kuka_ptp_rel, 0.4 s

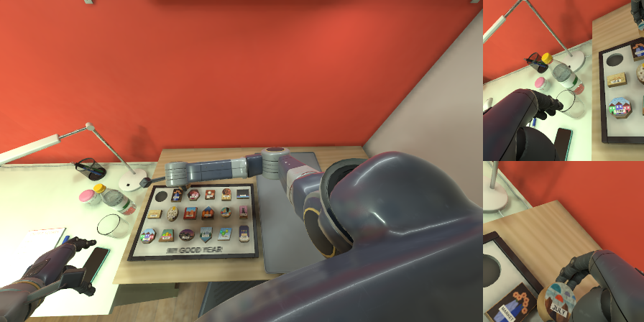R joints 15 55 -84 84 20 -81 81, 526 -5 70, -2 5 -100, 98 -19 -3, 44, tips 15 16 124, 25 75 125, 6 75 125, -10 43 56, -22 42 51. L joints 107 62 -99 141 46 -75 33, 330 273 186, 0 0 -100, -100 0 0, 96, tips 15 12 123, 21 -106 124, 4 -106 125, -13 -107 122, -28 -104 102. Torso joints 639. Base. Head -31 52. Camera 98 -37 673, 53 -31 -79, -51 -86 0

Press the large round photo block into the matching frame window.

R: PTP_REL {A1 -27.06, A2 5.37, A3 9.73, A4 -26.38, A5 1.79, A6 -3.79, A7 15.41}
R: GRIP(28.7)
L: PTP_REL {A1 -0.24, A2 0.04, A3 0.28, A4 0.16, A5 0.09, A6 -0.29, A7 0.21}
